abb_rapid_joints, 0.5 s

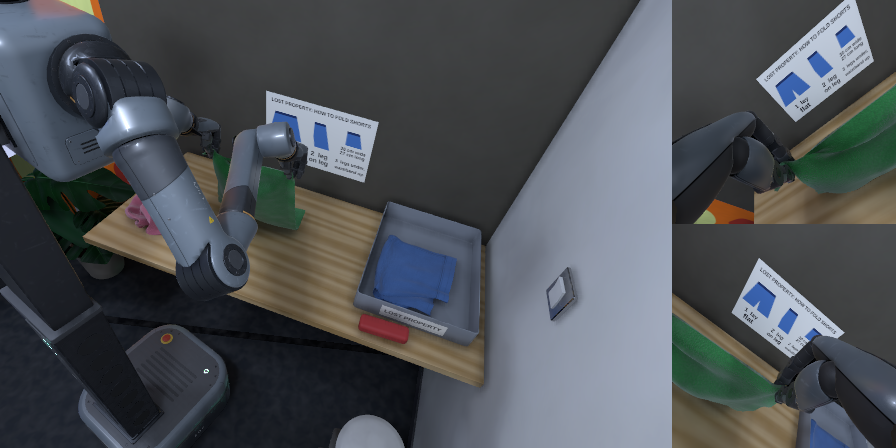R joints -15 46 -16 134 21 -57 25, 463 -242 340, 12 3 -99, 96 26 12, 0, tips 14 42 124, 24 52 124, 6 52 126, -13 47 121. L joints 23 25 -76 119 -18 -105 92, 408 2 324, 15 5 -99, -95 -26 -15, 0, tips 15 -37 124, 24 -52 125, 6 -52 125, -13 -48 121. Torso joints 939. Base. Camera -212 -741 954, 66 31 -69, 54 -83 14
T_ROB_R: MoveAbsJ [-15.2,46.4,-16.2,133.6,20.9,-57.2,24.9], vmax, fine, tool0;
T_ROB_R: g_MoveTo 0.0;
T_ROB_R: Set_thumb [14.4,41.6,123.7];
T_ROB_R: Set_index [23.9,51.7,124.3];
T_ROB_R: Set_middle [5.6,52.3,125.9];
T_ROB_R: Set_ring [-12.6,47.5,121.3];
T_ROB_L: MoveAbsJ [23.4,25.4,-75.5,119.4,-17.9,-104.6,92.4], vmax, fine, tool0;
T_ROB_L: g_MoveTo 0.0;
T_ROB_L: Set_thumb [15.2,-37.3,124.2];
T_ROB_L: Set_index [23.9,-51.8,125.4];
T_ROB_L: Set_middle [5.6,-51.7,125.4];
T_ROB_L: Set_ring [-12.6,-47.9,120.7];
Set_torso [938.7];
Set_base [0.0,0.0,0.0];

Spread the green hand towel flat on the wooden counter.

T_ROB_R: MoveAbsJ [-21.8,47.2,-15.0,136.4,19.5,-55.5,24.2], vmax, fine, tool0;
T_ROB_R: Set_thumb [22.8,81.8,100.5];
T_ROB_R: Set_index [21.9,30.2,112.8];
T_ROB_R: Set_middle [5.6,37.3,117.7];
T_ROB_R: Set_ring [-12.1,47.4,121.3];
T_ROB_L: MoveAbsJ [21.0,24.0,-78.7,119.7,-20.0,-106.3,94.0], vmax, fine, tool0;
T_ROB_L: Set_thumb [23.3,-79.0,101.5];
T_ROB_L: Set_index [22.0,-26.5,112.5];
T_ROB_L: Set_middle [5.6,-38.5,118.3];
T_ROB_L: Set_ring [-12.4,-47.9,120.7];
